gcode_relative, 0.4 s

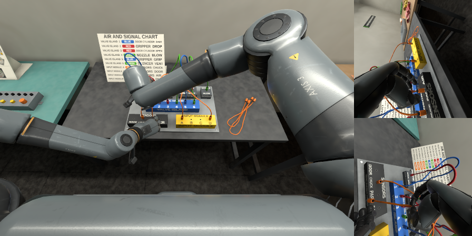R 558 102 216, 11 -47 -88, 83 52 -18, 0, tips 18 36 108, 24 52 110, 6 45 63, -14 43 56. L 452 129 124, 64 22 -74, -38 92 -5, 25, tips 17 -26 124, 25 -67 124, 6 -68 125, -14 -68 121. Base. Head 0 57. Camera 120 0 715, 54 0 -84, 0 -100 0

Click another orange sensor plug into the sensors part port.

T1 G91 G1 X0.0 Y0.0 Z0.0 A0.0 B0.0 C0.0 S0.1
T2 G91 G1 X21.6 Y-8.4 Z-15.8 A0.8 B0.8 C0.0 S24.6
